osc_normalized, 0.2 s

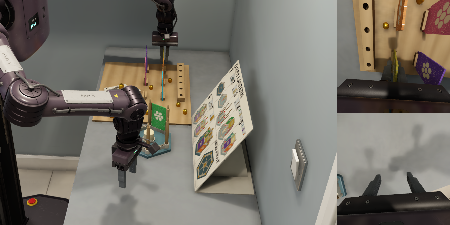R 481 -230 96, -1 0 -100, -19 -98 0, 64. L 440 578 72, 0 0 -100, -99 -17 0, 10. Base. Camera 768 -1345 1123, -12 82 -57, 98 18 4

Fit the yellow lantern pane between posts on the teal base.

[0.000, 0.000, 0.000, 0.000, 0.000, 0.000, -0.16, 0.000, 0.000, 0.000, 0.000, 0.000, 0.000, 1.00, 0.000, 0.000, 0.000]
